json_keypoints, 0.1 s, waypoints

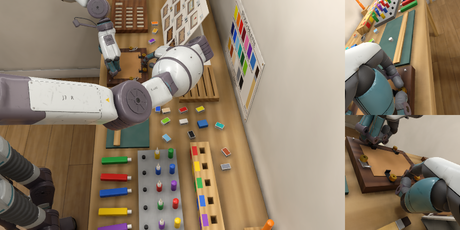R 630 261 13, -11 19 -98, -49 84 22, 0, tips 44 96 117, 40 136 150, 7 50 80. L 436 313 24, 1 -2 -100, -15 99 -2, 0, tips 25 -44 132, 27 -73 135, 9 -54 84. Base. Camera 285 -734 988, 25 60 -76, 94 -34 4
{"right": {"points": [644.3, 238.5, 130.2, 635.4, 252.3, 10.9, 625.5, 269.1, 15.3], "thumb": [44.3, 95.5, 117.4], "index": [39.9, 135.8, 149.5], "middle": [7.3, 49.6, 80.0]}, "left": {"points": [435.6, 315.1, 143.7, 435.0, 322.4, 23.5, 438.0, 302.7, 23.9], "thumb": [24.9, -43.7, 132.5], "index": [26.8, -73.2, 134.8], "middle": [8.5, -53.7, 83.8]}, "base": [0.0, 0.0, 0.000]}

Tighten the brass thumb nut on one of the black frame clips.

{"right": {"points": [642.4, 240.4, 112.1, 639.6, 245.8, -8.2, 629.6, 262.9, -5.5], "thumb": [44.8, 95.6, 117.7], "index": [36.3, 105.5, 155.7], "middle": [7.3, 49.6, 79.9]}, "left": {"points": [437.4, 313.1, 140.6, 438.8, 320.6, 20.4, 435.5, 300.4, 20.9], "thumb": [25.8, -56.1, 126.8], "index": [28.9, -62.1, 128.7], "middle": [8.5, -53.7, 80.9]}, "base": [0.1, 0.0, 0.000]}
